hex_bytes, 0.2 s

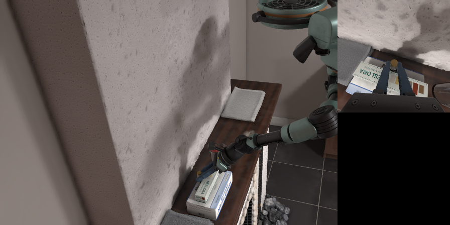R 7 991 1037, -71 69 13, 18 0 98, 19. Camera 1096, -6 54 84, 99 12 0

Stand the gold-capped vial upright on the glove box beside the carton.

7FA7FE805801802802927
